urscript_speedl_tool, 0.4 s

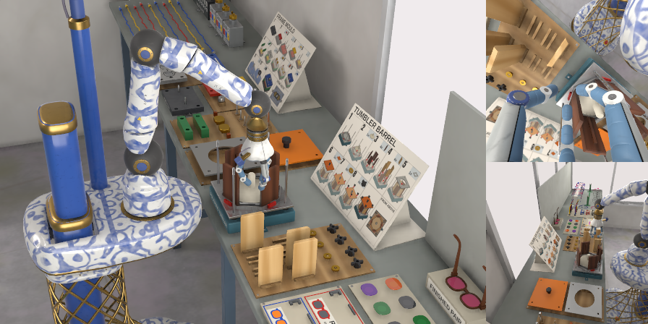R 44 1144 1728, 1 100 0, -43 0 90, 34, tips 0 -25 147, 22 12 147, -21 13 146. Base. Camera 1349, 0 53 85, 100 0 0

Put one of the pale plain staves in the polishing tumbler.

speedl(in_tool([0.085, -0.090, 0.100, -0.01, 0.02, 0.27]), a=5)
rq_move(194)
set_thumb([0.000, 0.000, 0.000])
set_index([0.000, 0.000, 0.000])
set_middle([0.000, 0.000, 0.000])
set_base([0.000, 0.000, 0.000])
